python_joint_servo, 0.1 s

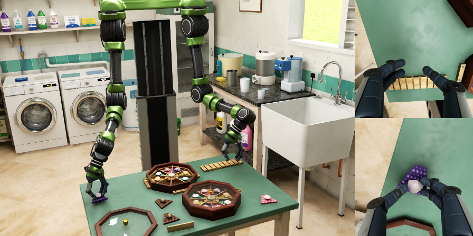R joints 13 8 67 -32 -46 -126, 525 -369 858, 0 0 -100, -64 77 0, 22, tips 0 -19 145, 12 21 146, -12 18 146. L joints 28 2 85 37 -104 68, 430 330 924, 0 0 -100, 3 -100 0, 36, tips 0 27 146, 12 -26 147, -12 -26 146. Torso joints 834. Base. Camera 2063 -218 1747, -93 15 -33, 17 98 -4
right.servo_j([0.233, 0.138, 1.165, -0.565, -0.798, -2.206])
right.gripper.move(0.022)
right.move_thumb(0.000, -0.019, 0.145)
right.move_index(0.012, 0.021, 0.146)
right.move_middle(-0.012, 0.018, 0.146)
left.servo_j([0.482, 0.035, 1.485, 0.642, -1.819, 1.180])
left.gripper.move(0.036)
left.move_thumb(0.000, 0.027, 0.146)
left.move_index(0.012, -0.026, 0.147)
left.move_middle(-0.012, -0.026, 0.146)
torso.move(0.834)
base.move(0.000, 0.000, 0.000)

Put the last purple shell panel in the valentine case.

right.servo_j([0.173, 0.089, 1.346, -0.565, -0.973, -2.169])
right.gripper.move(0.007)
right.move_thumb(0.000, -0.014, 0.144)
right.move_index(0.012, 0.016, 0.145)
right.move_middle(-0.012, 0.015, 0.145)
left.servo_j([0.482, 0.035, 1.485, 0.642, -1.819, 1.179])
left.move_thumb(0.000, 0.026, 0.146)
